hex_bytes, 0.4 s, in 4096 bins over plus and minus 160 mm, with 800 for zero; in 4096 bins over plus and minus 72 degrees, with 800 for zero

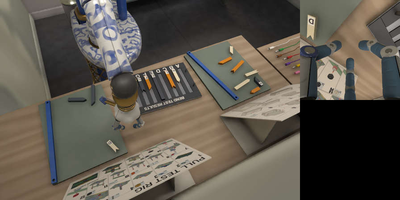R -65 671 282, -2 100 -2, 78 3 62, 38, tips 0 -27 146, 23 14 146, -23 14 146. Base. Camera 751, 2 87 50, 100 -3 0

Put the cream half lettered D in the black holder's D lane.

7564498E67F680673DBBD800800800800800800800800800800800800
